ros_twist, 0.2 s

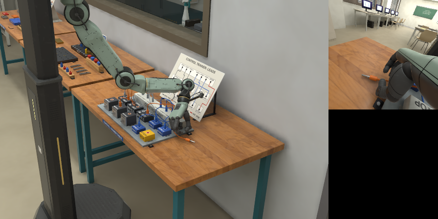R 481 -338 33, 2 -40 -92, -96 -25 9, 11, tips 22 35 128, 23 78 130, 8 53 89, -13 48 80. Base. Camera -595 -1842 1078, 48 76 -44, 85 -53 1

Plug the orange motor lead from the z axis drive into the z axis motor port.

twist: {linear: {x: 0.006, y: -0.065, z: -0.065}, angular: {x: 0.01, y: 0.01, z: 0.35}}
gripper: {position: 0.009}
thumb: {thumb_x: 0.000, thumb_y: -0.001, thumb_z: 0.005}
index: {index_x: -0.001, index_y: 0.001, index_z: 0.005}
middle: {middle_x: -0.002, middle_y: -0.002, middle_z: 0.006}
ring: {ring_x: 0.000, ring_y: 0.000, ring_z: 0.000}
cmd_vel: {linear: {x: 0.000, y: 0.000}, angular: {z: 0.00}}
